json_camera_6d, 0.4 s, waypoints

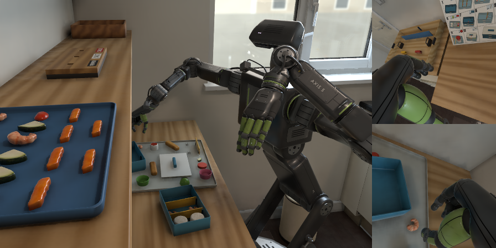R -230 30 1529, -1 92 39, -95 -13 28, 20, tips 15 22 124, 16 72 125, 6 43 74, -10 41 65, -22 39 59. L 176 43 821, 1 92 39, 64 -31 71, 96, tips 15 12 123, 21 -106 124, 4 -106 125, -13 -107 122, -28 -104 102. Base. Camera 740, 0 -92 -40
{"right": {"position": [-0.230, 0.030, 1.529], "rotation": [-0.303, 0.371, -0.878, -0.953, -0.126, 0.276], "gripper": 0.020, "thumb": [0.015, 0.022, 0.124], "index": [0.016, 0.072, 0.125], "middle": [0.006, 0.043, 0.074], "ring": [-0.010, 0.041, 0.065], "little": [-0.022, 0.039, 0.059]}, "left": {"position": [0.176, 0.043, 0.821], "rotation": [-0.769, -0.246, 0.590, 0.639, -0.308, 0.705], "gripper": 0.096, "thumb": [0.015, 0.012, 0.123], "index": [0.021, -0.106, 0.124], "middle": [0.004, -0.106, 0.125], "ring": [-0.013, -0.107, 0.122], "little": [-0.028, -0.104, 0.102]}, "base": [0.000, 0.000, 0.000]}

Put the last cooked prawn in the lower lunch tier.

{"right": {"position": [-0.220, 0.034, 1.530], "rotation": [-0.684, 0.286, -0.672, -0.730, -0.273, 0.627], "gripper": 0.020, "thumb": [0.015, 0.022, 0.124], "index": [0.016, 0.071, 0.125], "middle": [0.006, 0.043, 0.074], "ring": [-0.010, 0.041, 0.065], "little": [-0.022, 0.039, 0.059]}, "left": {"position": [0.177, 0.043, 0.821], "rotation": [-0.769, -0.246, 0.590, 0.639, -0.307, 0.705], "gripper": 0.096, "thumb": [0.015, 0.012, 0.123], "index": [0.021, -0.106, 0.124], "middle": [0.004, -0.106, 0.125], "ring": [-0.013, -0.107, 0.122], "little": [-0.028, -0.104, 0.102]}, "base": [0.000, 0.000, 0.000]}
